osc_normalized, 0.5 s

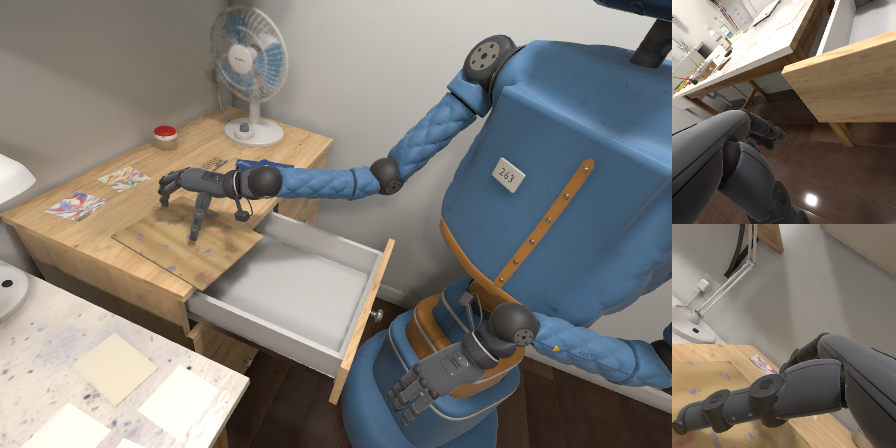R 706 -390 855, 51 -29 -81, 72 -38 58, 72, tips 84 -14 101, 26 71 125, 6 79 125, -16 80 121. L 337 132 739, 0 0 -100, -100 0 0, 96, tips 17 13 122, 29 -106 123, 6 -107 125, -18 -107 121. Camera 702 289 1366, -41 -66 -63, -90 41 16

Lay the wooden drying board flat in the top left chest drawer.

[-0.416, 0.640, 0.024, -0.133, -0.188, -0.360, 0.05, -0.188, 0.111, 0.030, 0.001, -0.007, 0.000, 0.000, -0.039, 0.001, 0.007, -0.047, 0.001, 0.000, -0.001, 0.000, 0.000, 0.000, 0.000, -1.00, 0.000, 0.000, 0.000, 0.000, 0.000, 0.000, 0.000, 0.000, 0.000, 0.000, 0.000, 0.000]
